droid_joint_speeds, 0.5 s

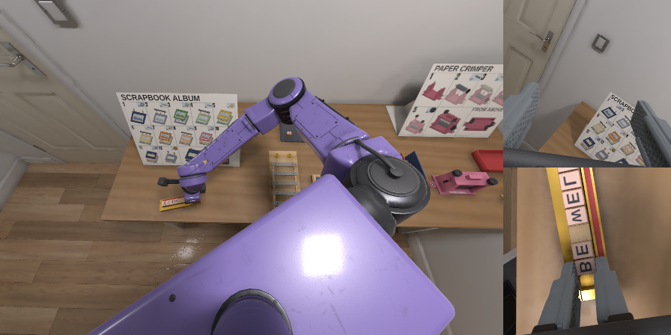R joints 78 18 66 101 49 58 10, 400 52 835, 11 28 -95, 93 -36 0, 19. L joints 170 0 -77 144 131 -119 93, 330 435 1261, 96 -27 -7, -23 -92 32, 94. Torso joints 833. Base. Head -33 64. Camera 101 -34 1527, 36 -24 -90, -54 -84 0

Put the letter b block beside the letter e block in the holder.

[0.01, 0.01, 0.00, 0.02, 0.01, 0.01, 0.00, 0.64, 0.00, -0.01, 0.00, 0.00, 0.00, 0.00, 0.00, 0.00, 0.000, 0.000, 0.000, 0.000, 0.00, 0.00]
